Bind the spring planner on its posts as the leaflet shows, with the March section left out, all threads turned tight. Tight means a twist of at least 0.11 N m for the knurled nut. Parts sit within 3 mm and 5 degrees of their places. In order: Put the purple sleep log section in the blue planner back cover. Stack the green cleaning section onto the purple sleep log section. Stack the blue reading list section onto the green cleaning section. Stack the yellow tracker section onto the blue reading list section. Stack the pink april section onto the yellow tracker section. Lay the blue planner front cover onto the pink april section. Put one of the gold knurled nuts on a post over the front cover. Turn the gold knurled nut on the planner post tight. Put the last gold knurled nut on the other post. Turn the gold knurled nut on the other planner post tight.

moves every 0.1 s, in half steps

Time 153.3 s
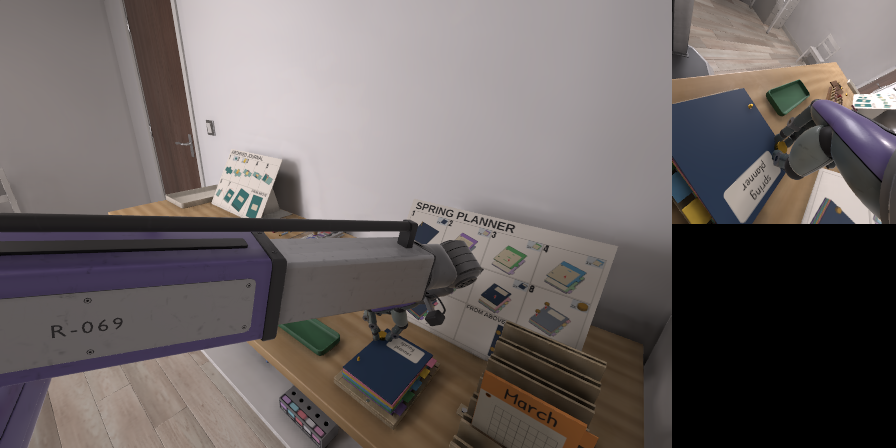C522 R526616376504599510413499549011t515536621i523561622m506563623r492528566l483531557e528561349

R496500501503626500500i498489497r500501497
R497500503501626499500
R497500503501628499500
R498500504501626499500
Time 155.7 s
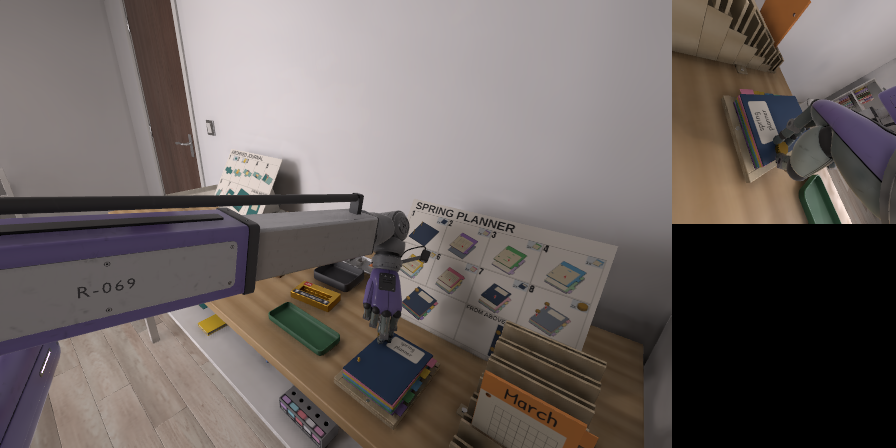C522 R526616377490599499488498401011t508534621i524557622m506564623r493529564l483531556e513561388

Rt503499500i499502500r499500500
R497498497500502500500m500501499r500500499
R500498497t502500499i499501500
Rt502496499i500505501m500505500r500501500
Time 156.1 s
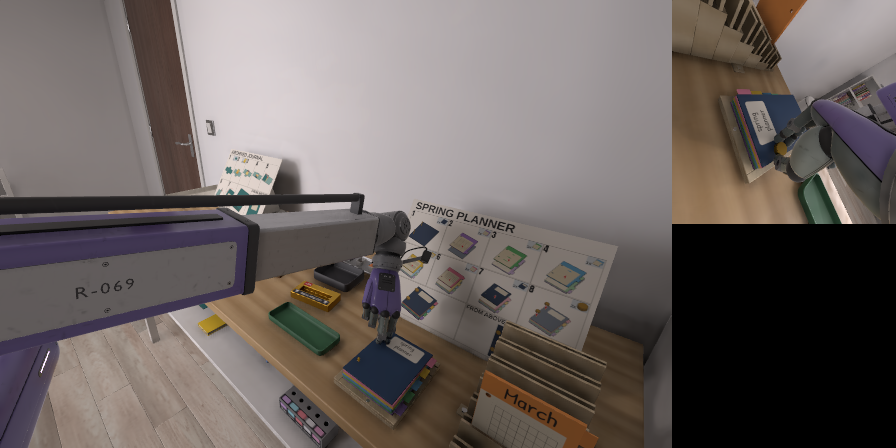C522 R526616377490599499486498401016t510532622i523560622m506565622r493529565l483531557e514561388

Rt504496500i500508501r499500503l500501504
Rt505496500i500508500m500502500r499501510l500501506
Rt504499501i500503500m501499500l500501510
R499496499500484500500t503497500i500503499m501502500l500500506
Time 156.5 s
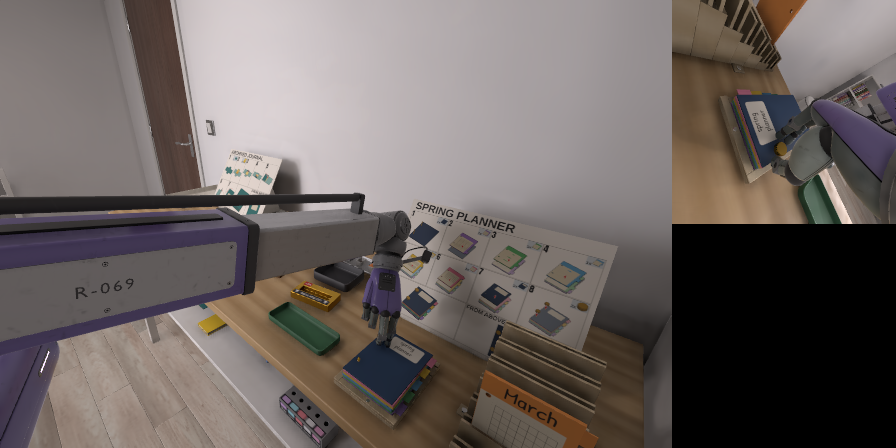C522 R526616377490599499486498401026t513527621i523568624m506568623r492530573l483532563e514561388

R501490499500458500500t503496500i500503499m500503500r500502505l500501506
R501488501500426500500t503495500r500501503l500501502
R500490500500400500500t500498500i500502500l500501502
R496494501500380500500l500500503
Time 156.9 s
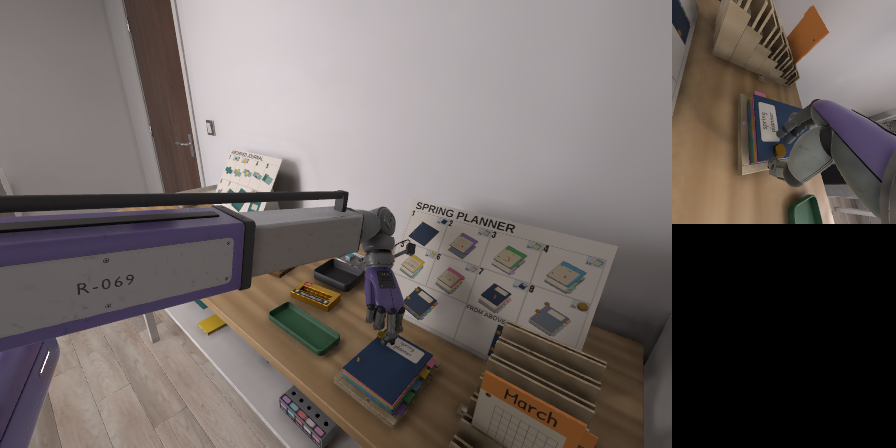C522 R527615377490599496527498404032t516523622i523571623m506571623r492531577l482532568e503560387

R494496500500374497500r500500501
R494496503500370497500l500500502
R494498500501370499500
R493498498501370499500
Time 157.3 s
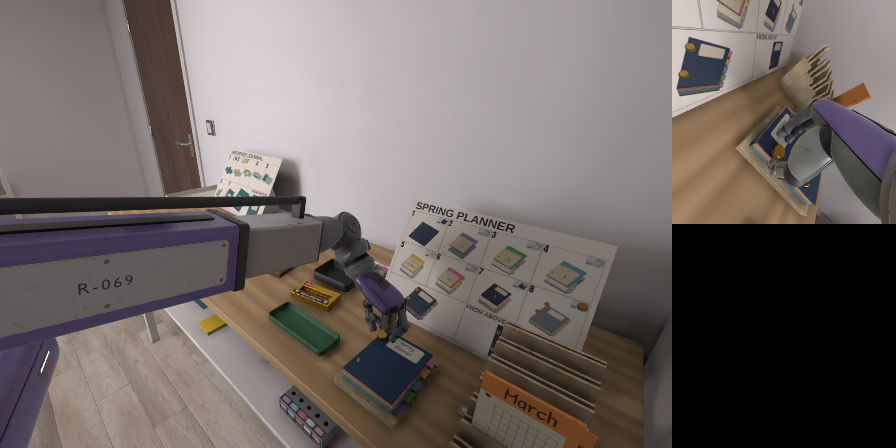C522 R526615378496599489589498455032t515523622i523571623m506571623r492531579l482532570e485559374

R492498497501372499500
R493496495503378497500
R493498495504382499500
R495498494504390499500
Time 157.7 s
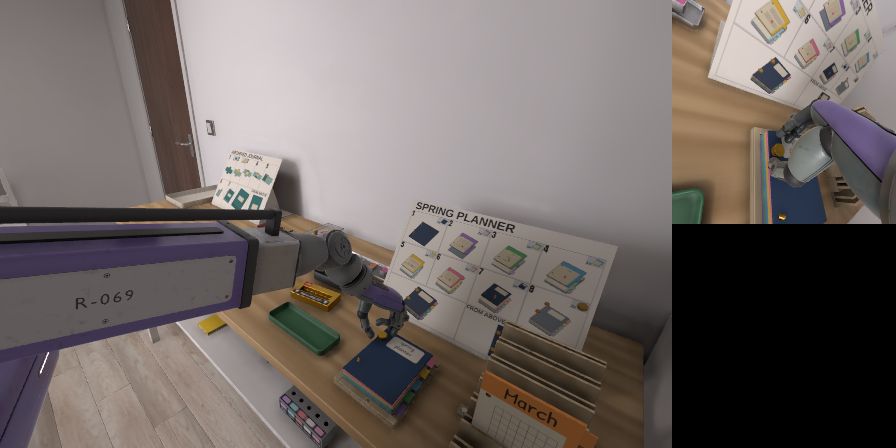C522 R525615377505599490594499533032t515523622i523571623m506571623r492531579l482532570e480558353

R497498494503396500500
R499498493503402500500
R502498493503398500500
R502496493504392502500
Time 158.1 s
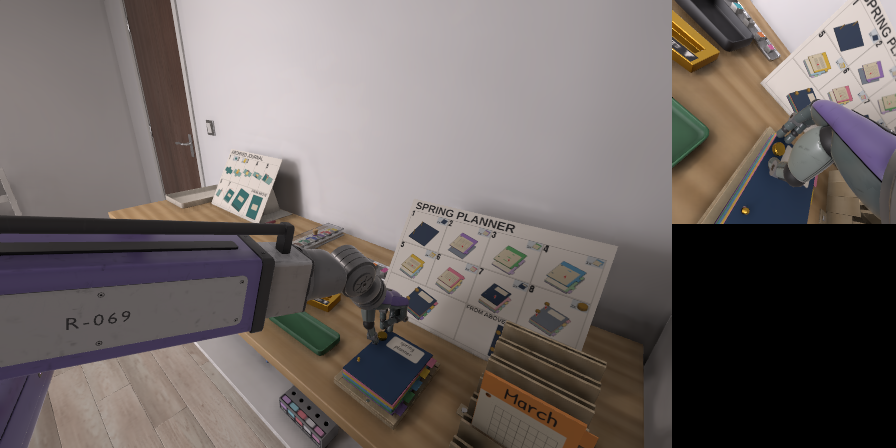C522 R525615377510599494554499584032t515523622i523571623m506571623r492531579l482532570e488558340

R503496494504384502500
R500496494504378502500
R502496496504374502500
R503496494503372503500
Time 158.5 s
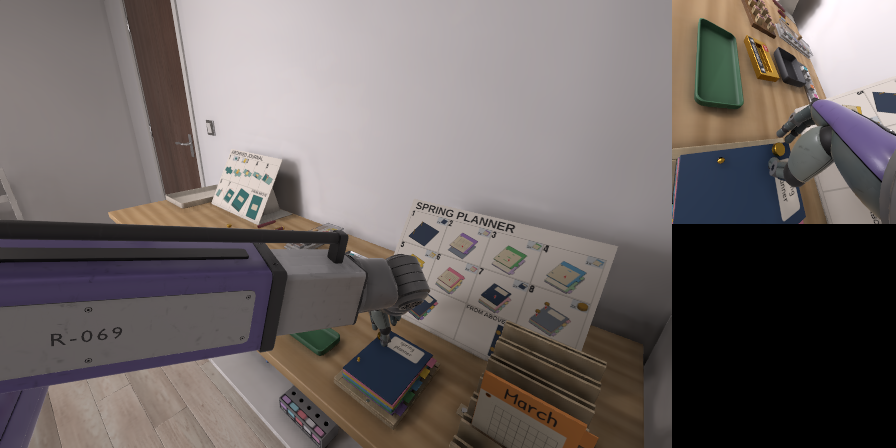C522 R525615376511599504480499598032t515523622i523571623m506571623r492531579l482532570e507559337

R506496495500372503500
R506498495500372503500
R504500496500378503500t500502500i500499500m500498500
R506506497498396504500i500501500m500499500
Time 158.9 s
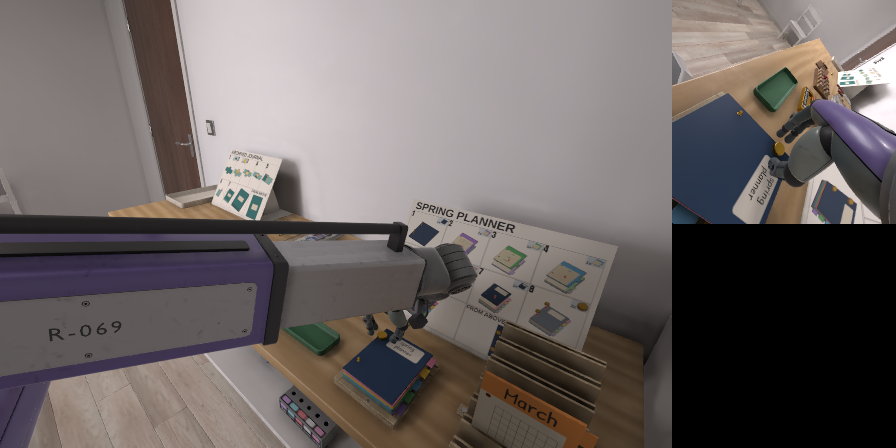C522 R525615376505599511415499552032t515524622i523571623m506571623r492531579l482532570e527560347

R503510497498422504500t501508499i500498500m500497500r500500497l500500499
R501506499499458501500t500501500i500499500m500499500r500500499l500500501
R499500499499484501500t500503500i500497500m500496500
Rt499502501i500497500m500496500
